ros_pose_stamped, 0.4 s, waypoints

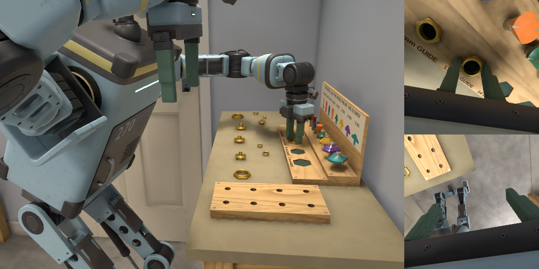R 348 -275 301, 1 -1 -100, 0 -100 1, 110. L 545 252 30, 0 0 -100, 60 -80 0, 35. Base. Camera 509 -751 396, -25 91 -33, 97 25 -4
right_pose: {position: {x: 0.3485, y: -0.2748, z: 0.3013}, orientation: {x: 1.000, y: 0.000, z: 0.003, w: 0.003}}
right_gripper: {position: 0.1100}
left_pose: {position: {x: 0.5453, y: 0.2525, z: 0.0304}, orientation: {x: -0.948, y: -0.318, z: -0.001, w: 0.002}}
left_gripper: {position: 0.0349}
base: {forward: 0.0000, left: 0.0000, turn_left: 0.000}

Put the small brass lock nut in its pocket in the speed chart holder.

right_pose: {position: {x: 0.3487, y: -0.2751, z: 0.3010}, orientation: {x: 1.000, y: 0.000, z: 0.003, w: 0.003}}
left_pose: {position: {x: 0.5453, y: 0.2526, z: 0.0289}, orientation: {x: -0.948, y: -0.318, z: -0.001, w: 0.002}}
left_gripper: {position: 0.0499}
base: {forward: 0.0000, left: -0.0002, turn_left: 0.000}
